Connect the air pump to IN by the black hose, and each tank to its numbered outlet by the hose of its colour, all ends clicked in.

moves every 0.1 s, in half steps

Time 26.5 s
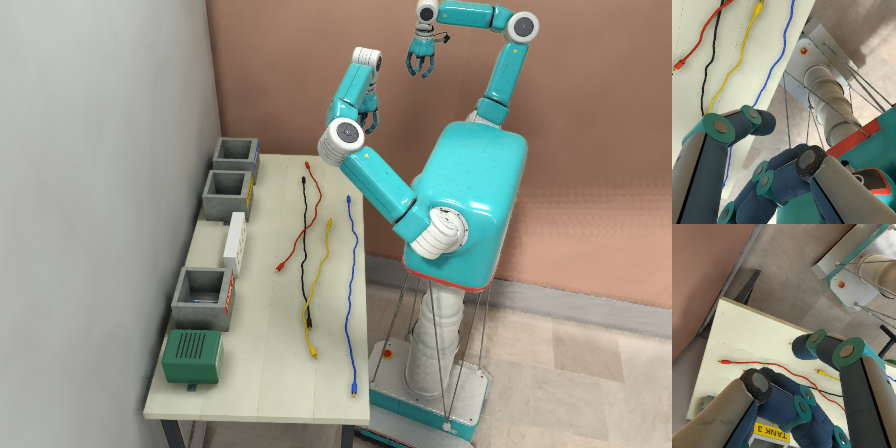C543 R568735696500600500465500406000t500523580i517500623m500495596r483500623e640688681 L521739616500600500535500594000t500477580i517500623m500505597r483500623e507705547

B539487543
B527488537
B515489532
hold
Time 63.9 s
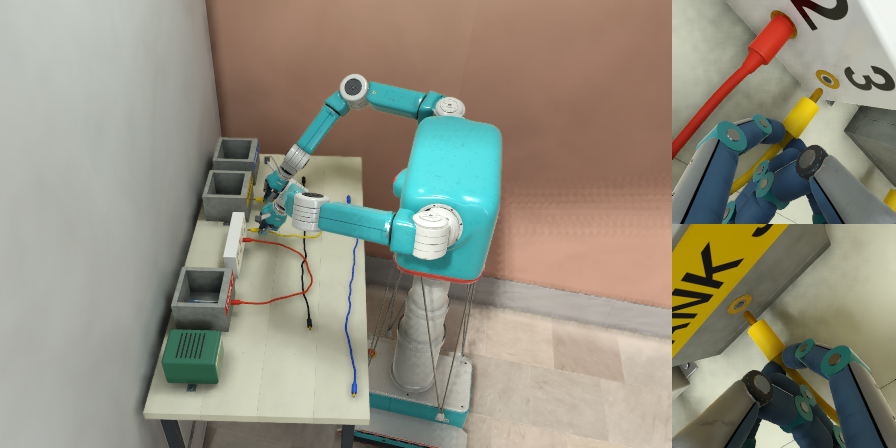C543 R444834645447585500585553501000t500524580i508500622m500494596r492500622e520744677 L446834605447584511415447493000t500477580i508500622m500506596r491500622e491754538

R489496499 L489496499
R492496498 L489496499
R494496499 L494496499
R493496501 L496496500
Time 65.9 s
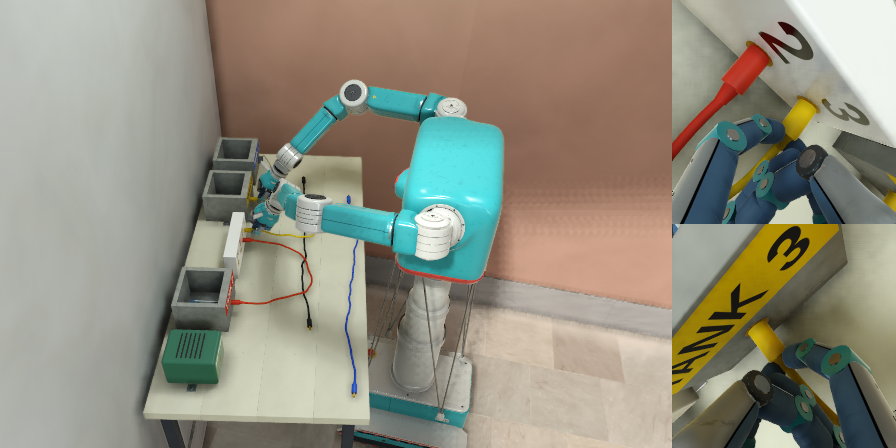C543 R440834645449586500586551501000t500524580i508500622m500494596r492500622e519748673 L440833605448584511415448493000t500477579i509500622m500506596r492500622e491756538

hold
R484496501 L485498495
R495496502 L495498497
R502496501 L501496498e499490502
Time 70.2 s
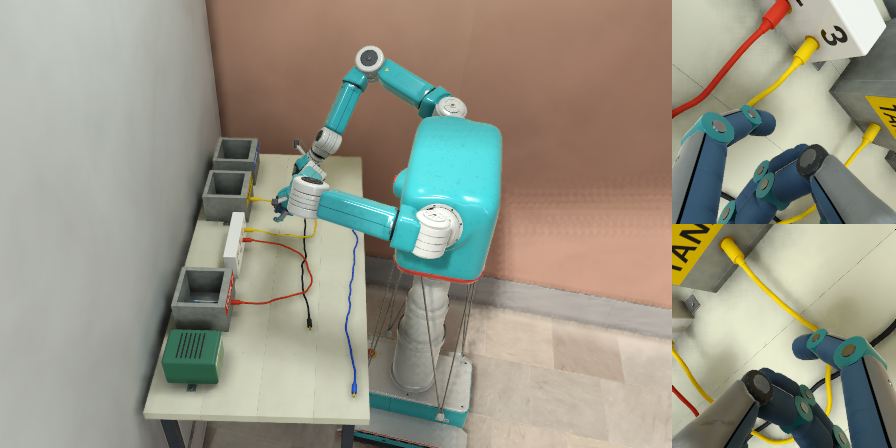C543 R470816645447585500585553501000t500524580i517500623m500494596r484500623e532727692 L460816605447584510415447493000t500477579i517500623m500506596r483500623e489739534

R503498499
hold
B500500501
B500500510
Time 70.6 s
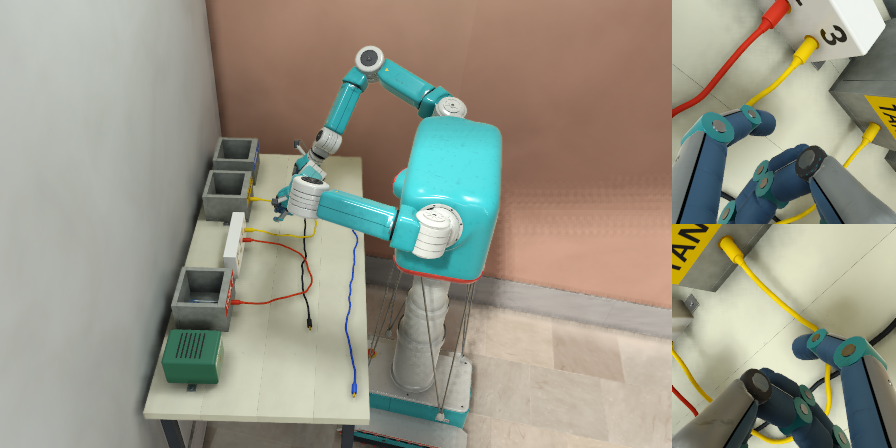C543 R470816645447585500585553501000t500524579i517500623m500494596r484500623e532727692 L460816605447584510415447493000t500477580i517500623m500506596r483500623e489739534

B500500526
R501496498 L502498496 B500500543
R500496496 B500502555
L499498497 B500504559
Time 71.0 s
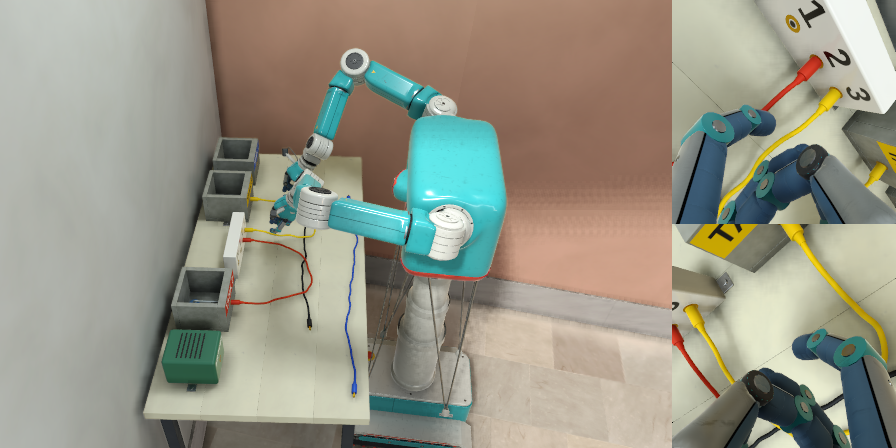C543 R462816629447585492584553513000t500524580i517500623m500494596r484500623e519727686 L457816589446584503417447481000t500477579i517500623m500506596r483500623e495739525

B500506559
B500508552
B500510537
B500512520
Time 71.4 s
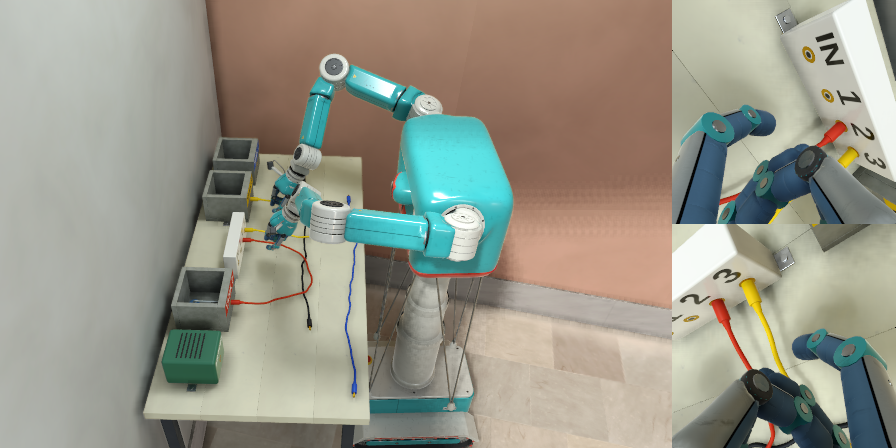C543 R455816613449585485581553524000t500524580i517500623m500494596r484500623e502727676 L456816572446584496420447470000t500477580i517500623m500506596r483500623e503739513

R501498503
R504496504 L504496504
hold
hold
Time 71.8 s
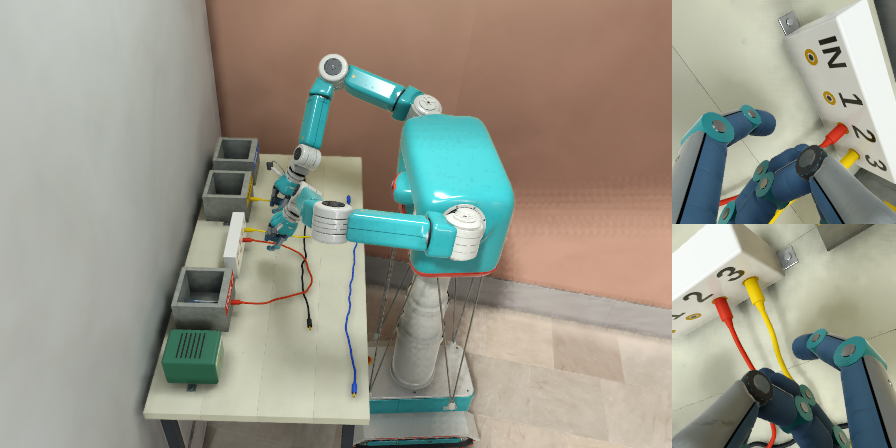C543 R455816613449585485581553524000t500524580i517500623m500494596r484500623e501727676 L456816572446584495421447470000t500477580i517500623m500506596r483500623e504739512

hold
hold
hold
R509498518500514500500 L513498488500490500500 B500500500
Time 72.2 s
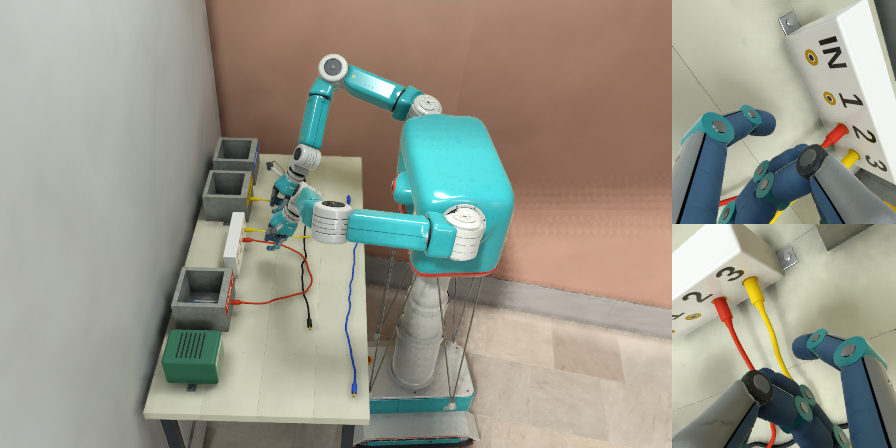C543 R456816613449585486581553523000t500524580i517500623m500494596r484500623e501727676 L457816572446584495421447469000t500477579i517500623m500506596r483500623e504739512

R514500534500528500500 L521498477498478499500
R518498540499534502500 L525498472497472501500
R519500543500536500500 L527498473497472501500
R518500545500536500500 L526500471496472498500
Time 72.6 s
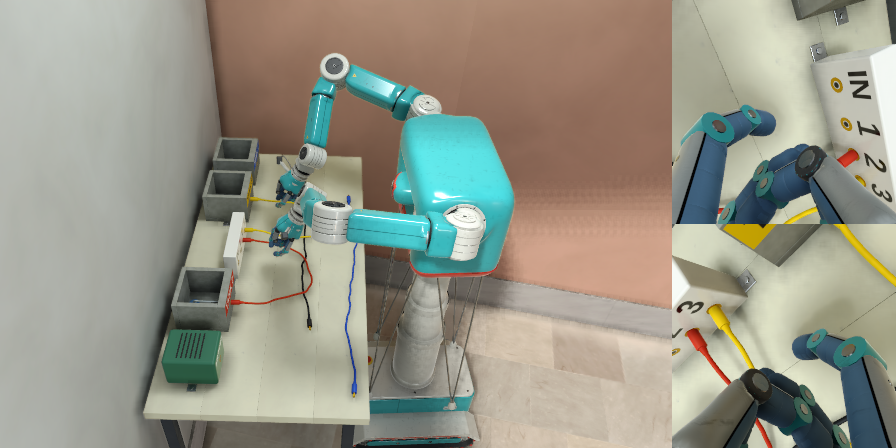C543 R459817623447585499585553501000t500524579i517500623m500494596r484500623e503728679 L462817565448584482429447454000t500477580i517500623m500506596r483500623e504739512

R517500542502536501500 L525500468496472498500
R517500542502534501500 L526500471498472499500
R517500542500534500500 L526500471498472499500
R517500542500536500500 L524498470496472498500
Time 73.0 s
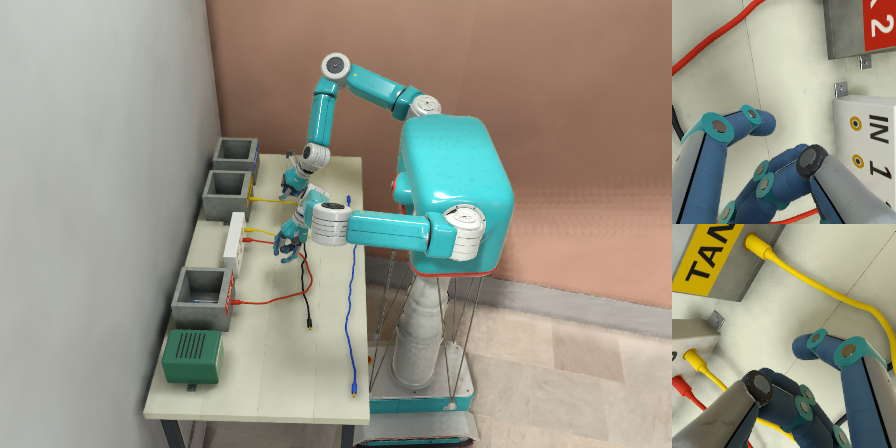C543 R462817633448585513582553479000t500524580i517500623m500494596r484500623e504729682 L467817558454584471440446441000t500477579i517500623m500506596r483500623e504739511

R517500542500536500500 L526498471496472498500
R517498542502536501500 L526500471498472499500
R517498542502536501500 L524500470499472497500
R517500542500534500500 L524500470499472497500
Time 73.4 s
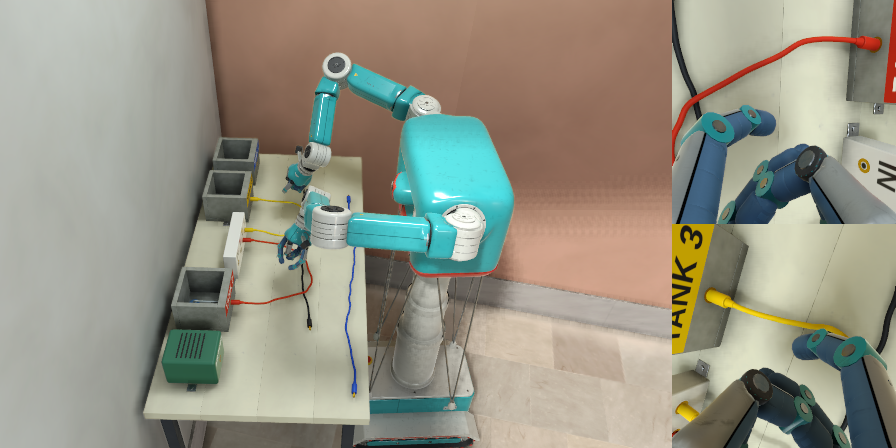C543 R466818642453584527573554458000t500524580i517500623m500494596r484500623e505730685 L473818551463584460453446430000t500477580i517500623m500506596r483500623e504740509

R517500542500534500500 L526500471498472499500e500498496
R517500542500536500500 L526498471498472499500
R516500544502536501500 L524498470497472496500
R516500544502534501500 L525502468497472496500
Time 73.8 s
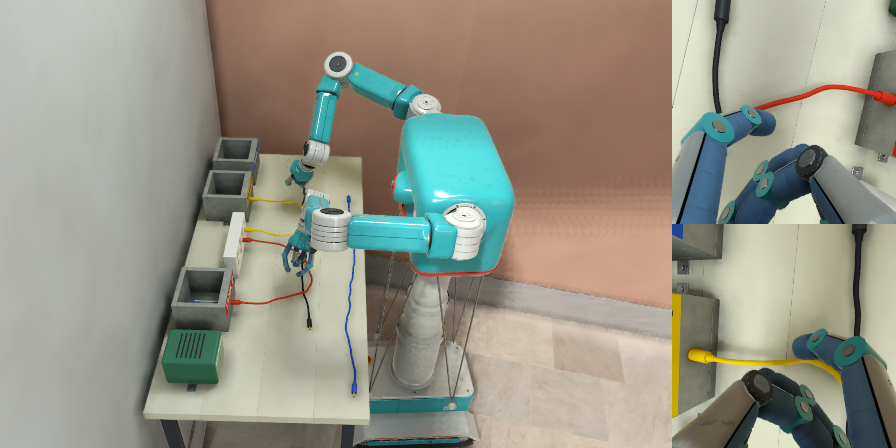C543 R469819652462584539559554440000t500524580i517500623m500494596r484500623e506731688 L478818544474584452468446422000t500477580i517500623m500506596r483500623e504740507

R515500541500534500500 L524500470498472499500
R517500542500536500500 L526500471499472497500
R517500542500536500500 L526502471499472497500
R514502543500534500500 L524506470499472497500
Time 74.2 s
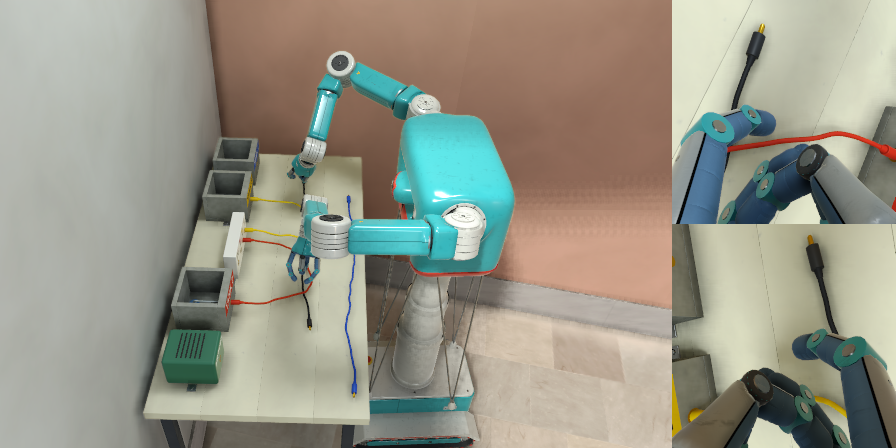C543 R473819662474584547541554426000t500524580i517500623m500494596r484500623e509732691 L484819537486584447484446417000t500477579i517500623m500506596r483500623e504741502

R514506543502534501500 L523510471499472497500
R515512541502536501500e506506510 L522514473499472497500
R513516536500536500500e504508506 L519520476499472497500
R511524530500534500500e499514502 L514526480499474497500
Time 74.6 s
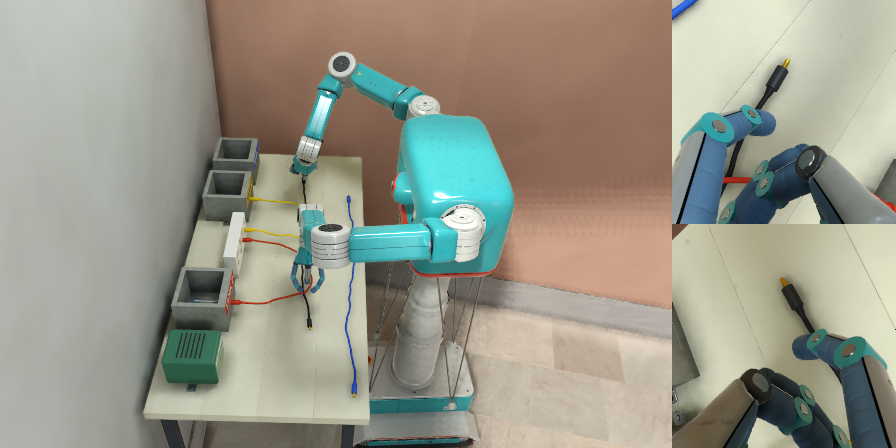C543 R476823671487584553519554418000t500524579i517500623m500494596r484500623e510734694 L488824532500584446501446416000t500477580i517500623m500506596r483500623e505745498

R510532525500532500500e495524497 L511530488498476499500
R505536516500522500500 L508532493500486500500
R502532505500510500500 L504526497
R502520501 L501514498
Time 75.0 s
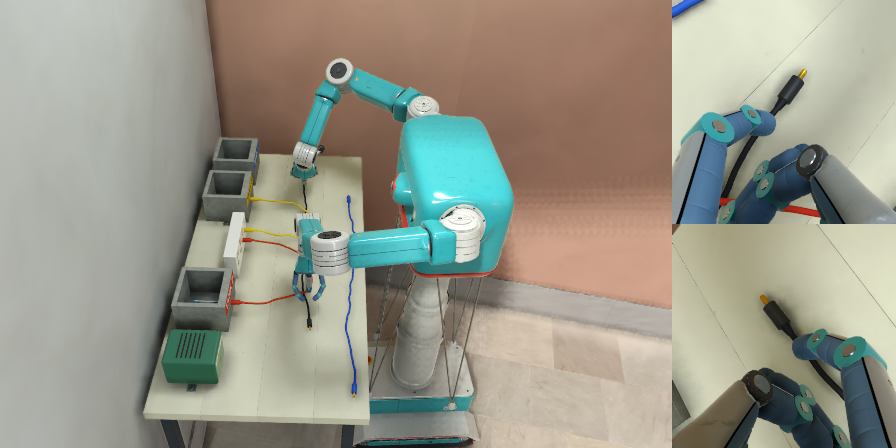C543 R477831674495584554508554416000t500524580i517500623m500494596r484500623e509739693 L489830530505584446508445417000t500477579i517500623m500506596r483500623e505751498

L503502499500500500500
L502498501
hold
R502498501 L503500499
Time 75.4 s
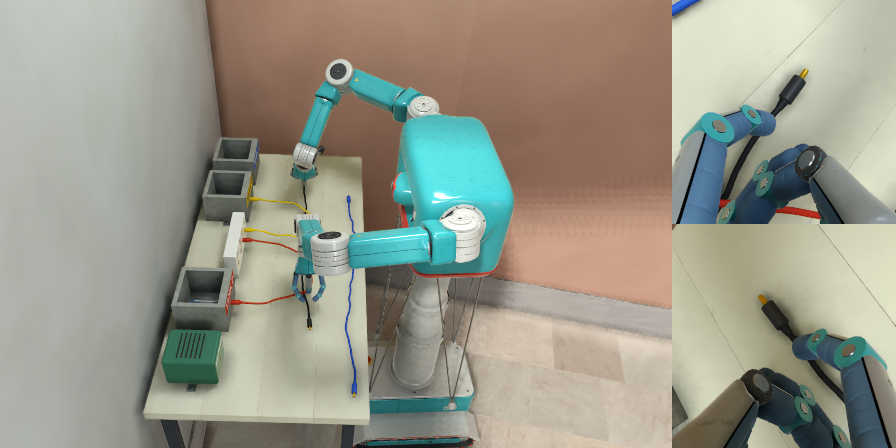C543 R477831674495584554508554416000t500524580i517500623m500494596r484500623e509740693 L489830530505584446508445417000t500477580i517500623m500506596r483500623e505751498

R502508505 L503508495
R501520512 L502520487500498500500e502508496
R501530516 L501530480500496500500e503514495
R499536520 L501536480
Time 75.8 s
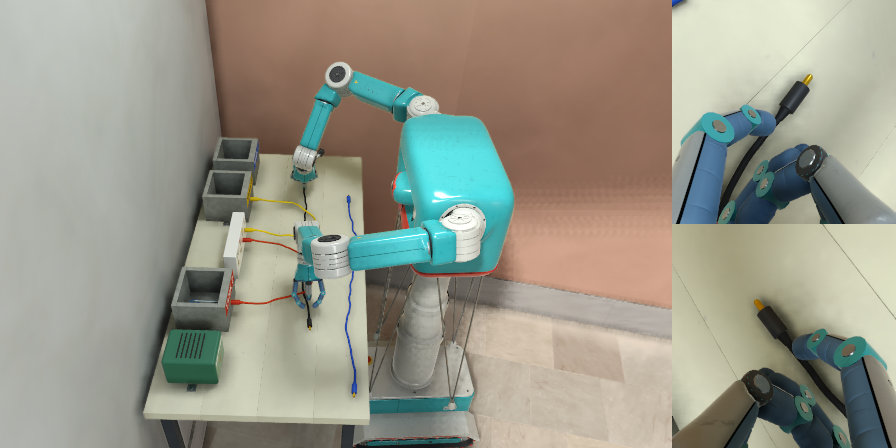C543 R476837677495584554508554416000t500524580i517500623m500494596r484500623e508742693 L490836527506584446509445417000t500477580i517500623m500506596r483500623e505753497

R501534521 L504536479500498500500
R500526518 L503528481
R500518513 L503518486
R502512510 L503512490
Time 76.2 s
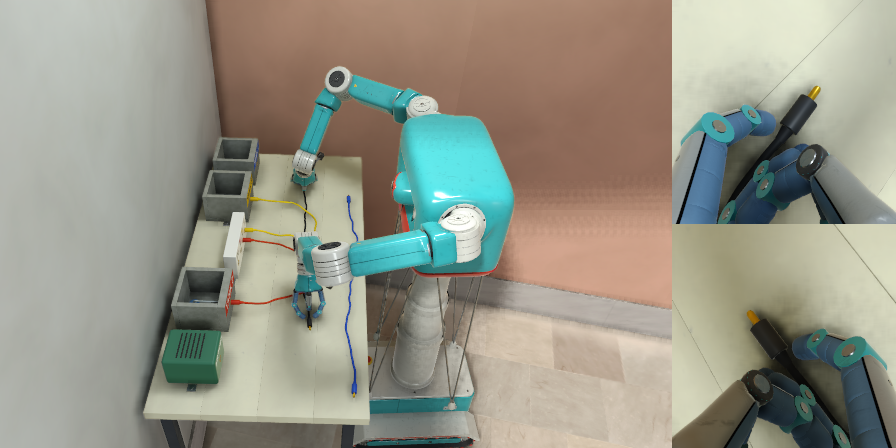C543 R476843680495584554508554416000t500524580i517500623m500494596r484500623e509746693 L490842524506584446510445417000t500477579i517500623m500506596r483500623e506757495

R502506505
hold
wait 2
Li487500497r513500497
hold
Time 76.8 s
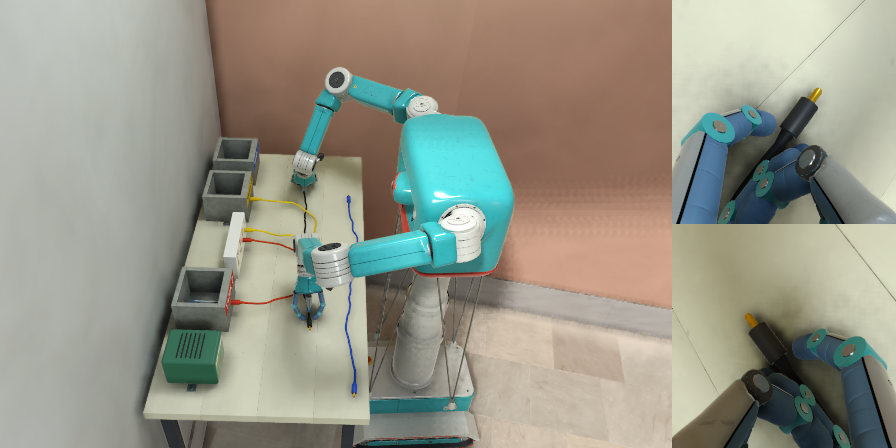C543 R476843681495584554508554416000t500524580i517500623m500494596r484500623e509747693 L490843523506584446510445417000t500477580i515500623m500506596r485500623e506758495

Li487500496r513500496
Li489500495r512500495
Li485500492r515500492
hold
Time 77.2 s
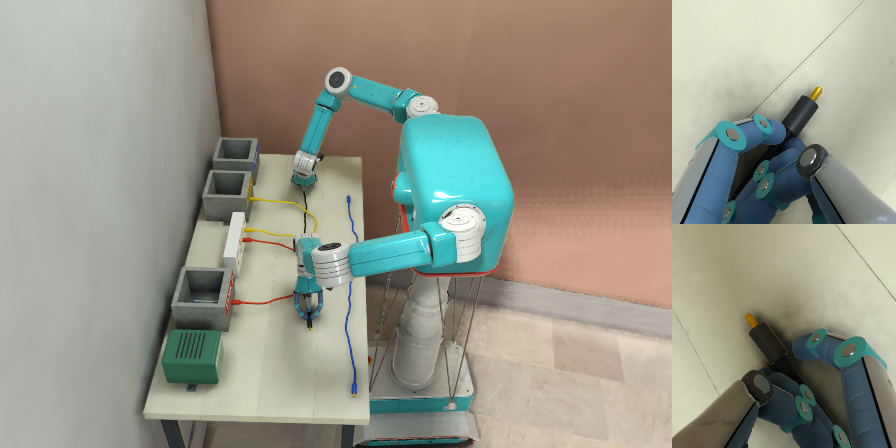C543 R476843681495584554508554416000t500524580i517500623m500494596r484500623e509747693 L490843523506584446510445417000t500477579i508500622m500506596r492500622e506758495

hold
hold
hold
Ri487500496r513500496
Rr513500497
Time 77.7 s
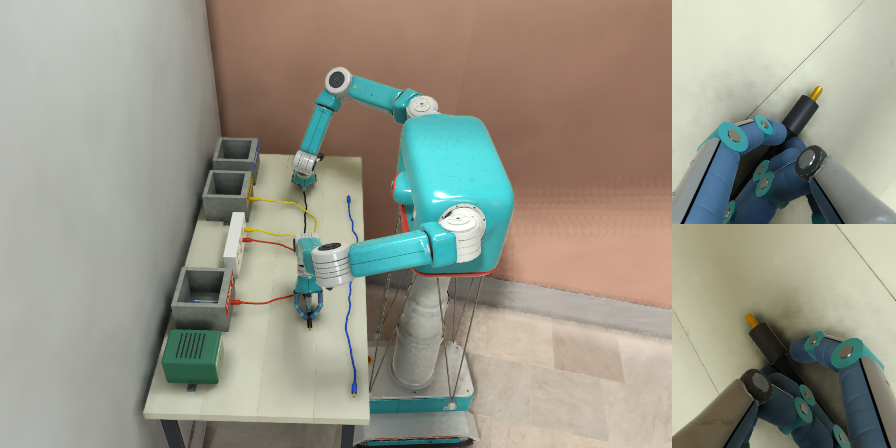C543 R476843681495584554508554416000t500524580i511500622m500494596r489500621e509747693 L490843523506584446510445417000t500477580i507500622m500506596r492500622e506758495

Ri487500496r513500496
Ri487500495r512500495
Rr514500493
Ri486500493
